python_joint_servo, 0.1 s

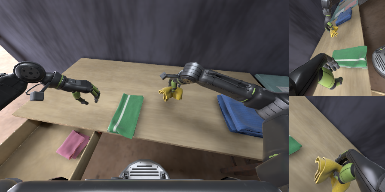R joints 77 46 -76 112 50 -81 64, 517 -167 942, 0 -1 -100, 100 1 0, 14, tips 11 34 123, 22 62 126, 5 63 126, -12 60 122, -28 56 109. L joints 50 74 -38 116 104 -72 -30, 397 265 981, 1 -1 -100, -41 91 -1, 27, tips 15 -25 124, 21 -68 126, 4 -68 125, -13 -69 122, -28 -71 110. Torso joints 392. Base. Head 0 49. Camera 100 0 1358, 66 0 -75, 0 -100 0
right.servo_j([1.339, 0.808, -1.324, 1.963, 0.865, -1.419, 1.126])
right.gripper.move(0.014)
right.move_thumb(0.011, 0.034, 0.123)
right.move_index(0.022, 0.062, 0.126)
right.move_middle(0.005, 0.063, 0.126)
right.move_ring(-0.012, 0.060, 0.122)
right.move_little(-0.028, 0.056, 0.109)
left.servo_j([0.869, 1.292, -0.670, 2.024, 1.816, -1.265, -0.518])
left.gripper.move(0.027)
left.move_thumb(0.015, -0.025, 0.124)
left.move_index(0.021, -0.068, 0.126)
left.move_middle(0.004, -0.068, 0.125)
left.move_ring(-0.013, -0.069, 0.122)
left.move_little(-0.028, -0.071, 0.110)
torso.move(0.392)
base.move(0.000, 0.000, 0.000)
head.move(0.000, 0.850)

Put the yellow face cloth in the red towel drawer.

right.servo_j([1.339, 0.808, -1.325, 1.964, 0.861, -1.420, 1.129])
right.gripper.move(0.001)
right.move_thumb(0.019, 0.066, 0.109)
right.move_index(0.020, 0.043, 0.118)
right.move_middle(0.004, 0.051, 0.121)
right.move_ring(-0.012, 0.055, 0.120)
right.move_little(-0.028, 0.057, 0.109)
left.gripper.move(0.028)
left.move_index(0.021, -0.069, 0.125)
base.move(0.005, 0.004, 0.088)
